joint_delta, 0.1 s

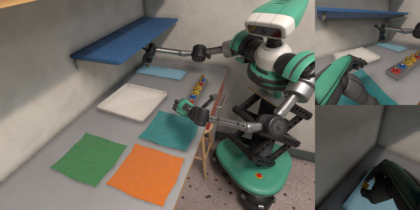R joints 70 48 -16 40 0 -77 105, 585 -740 47, 40 -24 -88, -51 -86 0, 6, tips 16 33 124, 16 63 125, 7 45 64, -10 42 58, -21 41 52. L joints 65 17 -23 68 96 -88 -27, 581 33 115, -40 -54 -74, -45 82 -35, 96, tips 15 12 123, 21 -106 124, 4 -106 125, -12 -107 122, -28 -104 102. Torso joints 151. Base. Camera 1013 837 760, -27 -78 -56, -94 35 -5

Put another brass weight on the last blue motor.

R492502501517500489503494t500506498i501493499m500499501r500500499l501500500 L499502503497503497496500 B504518478
